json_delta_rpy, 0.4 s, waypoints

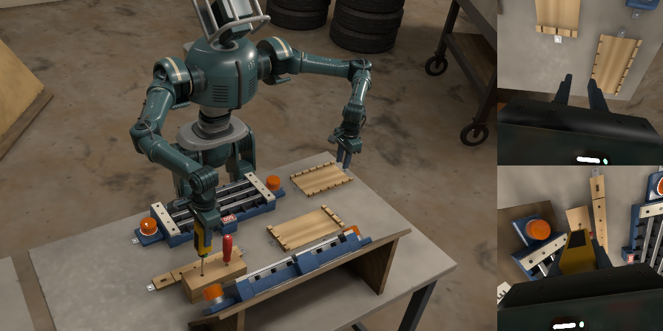R 600 -374 232, 1 0 -100, -100 -1 -1, 42. L 460 262 183, 0 0 -100, -99 10 0, 30. Base. Camera 1508 -858 1296, -65 44 -61, 52 85 7

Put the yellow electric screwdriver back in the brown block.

{"right": {"position": {"x": 0.3, "y": 0.1, "z": -37.6}, "grip": 0.29}, "left": {"position": {"x": -0.2, "y": 0.1, "z": 0.0}, "rotation": {"roll": -0.8, "pitch": -0.1, "yaw": 0.1}}, "base": {"forward": 0.0, "left": -0.2, "turn_left": 0.0}}
